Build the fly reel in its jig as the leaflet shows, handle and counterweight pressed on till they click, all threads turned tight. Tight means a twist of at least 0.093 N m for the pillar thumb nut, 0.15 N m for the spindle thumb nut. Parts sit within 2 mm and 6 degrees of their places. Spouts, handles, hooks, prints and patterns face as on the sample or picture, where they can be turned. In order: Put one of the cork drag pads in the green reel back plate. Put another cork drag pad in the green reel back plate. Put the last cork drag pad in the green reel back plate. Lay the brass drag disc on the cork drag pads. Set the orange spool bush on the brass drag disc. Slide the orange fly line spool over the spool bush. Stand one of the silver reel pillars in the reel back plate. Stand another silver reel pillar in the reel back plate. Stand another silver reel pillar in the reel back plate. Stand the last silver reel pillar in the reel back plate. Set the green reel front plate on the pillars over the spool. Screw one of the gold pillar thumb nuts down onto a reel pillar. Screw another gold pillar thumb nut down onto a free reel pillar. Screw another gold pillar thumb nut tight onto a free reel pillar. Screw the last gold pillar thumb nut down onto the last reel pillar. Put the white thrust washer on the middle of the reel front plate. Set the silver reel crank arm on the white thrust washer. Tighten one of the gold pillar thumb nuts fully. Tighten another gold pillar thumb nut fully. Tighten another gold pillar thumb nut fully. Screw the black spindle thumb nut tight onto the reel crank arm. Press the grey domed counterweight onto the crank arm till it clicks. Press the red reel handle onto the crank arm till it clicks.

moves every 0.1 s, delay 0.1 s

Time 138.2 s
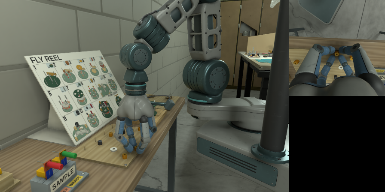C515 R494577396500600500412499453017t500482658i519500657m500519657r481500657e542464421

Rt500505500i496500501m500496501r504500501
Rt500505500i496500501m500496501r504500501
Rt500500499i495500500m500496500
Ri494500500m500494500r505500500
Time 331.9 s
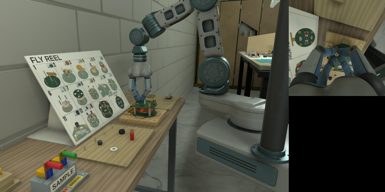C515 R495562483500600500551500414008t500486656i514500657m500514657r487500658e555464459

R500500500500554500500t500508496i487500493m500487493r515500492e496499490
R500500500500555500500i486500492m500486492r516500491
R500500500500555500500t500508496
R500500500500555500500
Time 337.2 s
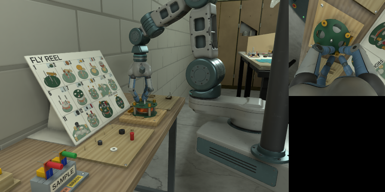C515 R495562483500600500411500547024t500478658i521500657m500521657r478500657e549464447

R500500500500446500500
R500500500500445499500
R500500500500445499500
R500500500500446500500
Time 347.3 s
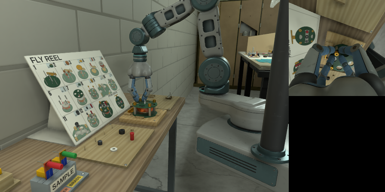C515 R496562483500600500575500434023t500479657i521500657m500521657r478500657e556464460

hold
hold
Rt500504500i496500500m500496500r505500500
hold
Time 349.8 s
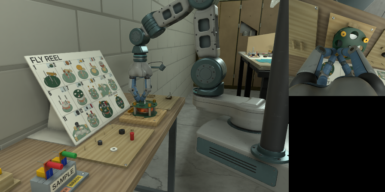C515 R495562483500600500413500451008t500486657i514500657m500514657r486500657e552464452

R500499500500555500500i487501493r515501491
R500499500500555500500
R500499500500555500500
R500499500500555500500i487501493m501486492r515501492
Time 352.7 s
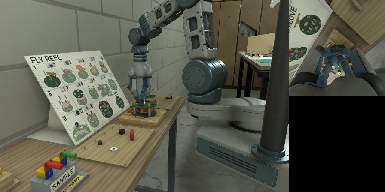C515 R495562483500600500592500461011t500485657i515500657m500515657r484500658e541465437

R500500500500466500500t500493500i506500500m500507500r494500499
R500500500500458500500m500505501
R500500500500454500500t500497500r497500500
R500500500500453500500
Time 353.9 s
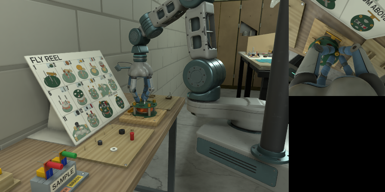C515 R496562483500600500554500584024t500478657i521500657m500521657r479500657e543464440

R500500500t500504500i496500500m500495500r504500500
hold
Rt500504500m500495500r504500500
Rt500504500i496500500m500495500r504500500
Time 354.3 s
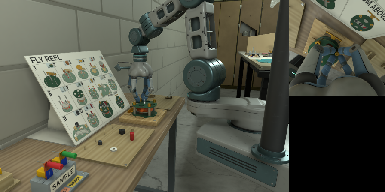C515 R496562483500600500555500584016t500482657i518500657m500517658r482500657e543464440

Rt500504500i496500500m500495500r504500500
Rt500504500i496500500m500495500r504500500
Rt500501500i501500500m500499500r504500500
Rt500499500i501500500r505500500
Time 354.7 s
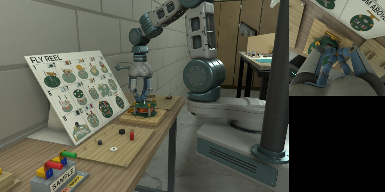C515 R496562483500600500555500584011t500484658i516500658m500515658r486500658e543464440

Rt500504498i494500497m500493496r504500497
Rt500508496i488500494m500487493r509500494
hold
R500500500500501500500r509500495
Ri490500496
R500501500500501500500
R500503500i489500495m500488494r509500495
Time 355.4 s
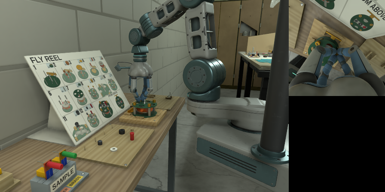C515 R496562483500600500555500583008t500486657i514500657m500513657r487500656e543464440

Rt500508496i488500494m500486493r511500494
Rt500509496i487500493m500485493r512500494
Rt500510495i486500492m500485492r513500493
hold
Rt500512493i482500490m500481489r517500490
Rt500519488i472500481m500471480r527500482
R500503500t500523486i467500477m500466475r532500477
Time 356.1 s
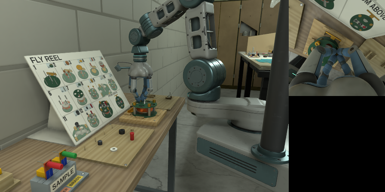C515 R496562483500600500556500583007t500486657i514500657m500512657r487500656e543464440

Ri467500476
R500503500500502500500t500522486m500466475
R500503500500508500500
R500503500500515500500
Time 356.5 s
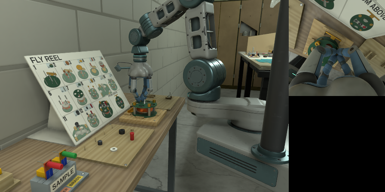C515 R495562483500600500557500582006t500487656i513500656m500512657r488500656e543464440

R500503500499524500500
R500503500499529500500
R500503500500528500500
R500503500500524500500
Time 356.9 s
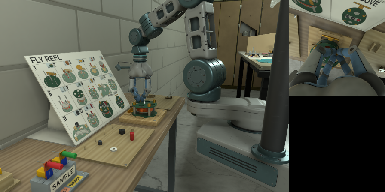C515 R496562483500600500581500559006t500486656i513500657m500512657r488500656e542464439

R500503500500515500500
hold
hold
R499503500499508500500
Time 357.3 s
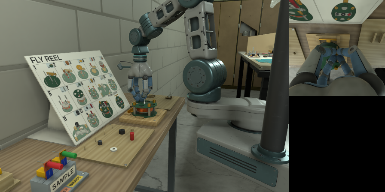C515 R496563483500600500590500544007t500486657i513500657m500512657r488500656e542465438

R499503500499516500500
R499503500500524500500
R499503500500529500500
R500503500500529500500
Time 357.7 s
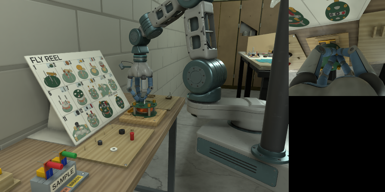C515 R496563483500600500598500521006t500486656i513500656m500511657r488500656e541465437

R500502500500524500500
R500502500500514500500
hold
Ri468499477m499467477r532499477
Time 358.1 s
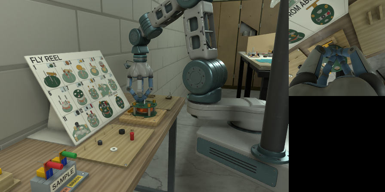C515 R496563483500600500600500495006t500486656i513500656m500511657r488500656e541465437

hold
Rt500518490i475499483m499474483r525499483
Rt500506497i491500495m500491495r509500495
Rt500499500i501500500m500501500r499500500
Rt500497500i503500500m500503500r497500500
Rt500495500i505500500m500505500r495500500
Rt500494500i507500500m500509500r494500500
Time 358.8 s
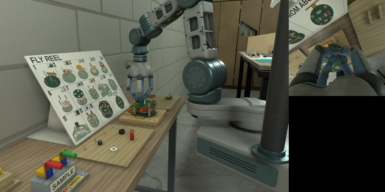C515 R496563483500600500600500494010t500484657i515500657m500513657r485500656e541465437

Rt500493501m500510501r493500501
R500502500t500493501m500511501r493500501
R500501500t500494502m500509502r493500502
R500498500t500500501r493500502
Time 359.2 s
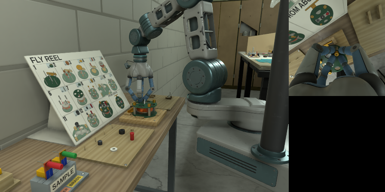C515 R496563483500600500600500493025t500476657i521500657m500521656r480500656e541465437

R500493500t500503500r494500502
R500486500m500500501r499500501
R500481500i500500501m500497500r502500500
R500482500m500496500r504500500
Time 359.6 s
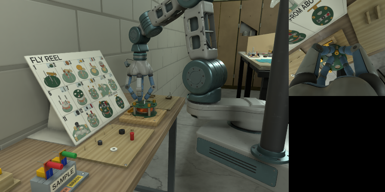C515 R495559483500600500600500493029t500478657i522500657m500526658r475500658e542464435

R500487500
R500494500m500498500
hold
hold
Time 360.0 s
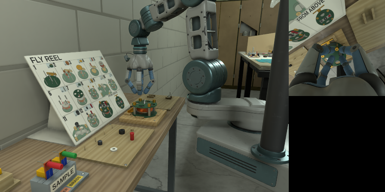C515 R495554483500600500600500493025t500478657i522500658m500522658r478500658e543464434

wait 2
Rt500496501i505500502m500503501r495500502
Rt500479506i526500506m500520506r469500507
Rt500454506i568500500m500546506r437500503
Rt500443501i590500484m500562500r419500489
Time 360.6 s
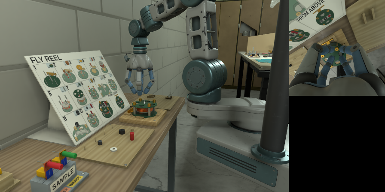C515 R495554483500600500600500493046t500466661i534500662m500531661r464500663e543464434

Rt500449494i576500476m500555494r432500481
Rm500534493
Rt500486496i519500486
Ri508500493r486500490
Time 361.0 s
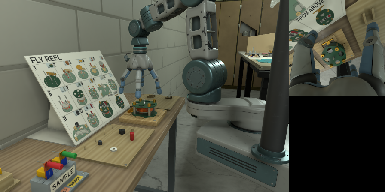C515 R495554483500600500600500493160t500409658i618500643m500590659r389500648e543464434

Rr489500491
R500497498t500512500m500489499
R499493494500498500500
R497492484500494500500t500511499m500489499r498500498
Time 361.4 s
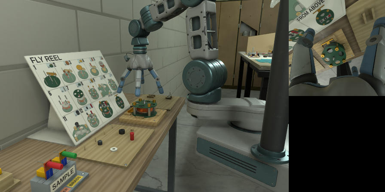C515 R495553482500600500600500493156t500413658i623500639m500588658r377500639e544464433

R494494472500489500500t500510499m500489499
R492496462500485500500t500512500m500488500
R491498457500483500500t500512500m500488500
R491500457500483500500t500513500m500487500
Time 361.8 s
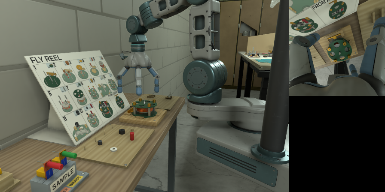C515 R493551469500600500599500511127t500427657i624500639m500574657r376500638e547464426

R491500457500483500500t500512500m500488500
R491500456499483500500t500512500m500488500
R491500456499483500500t500512500m500488500
R491500457500483499500t500512500m500488500
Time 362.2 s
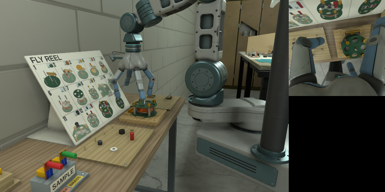C515 R489551451500600500593500535099t500442657i624500639m500560657r376500638e550463419

R491500457500483500500t500512500m500488500
R491500456499482500500t500512500m500488500
R491500456499482500500t500512500m500488500
R491501457500483500500t500512500m500488500
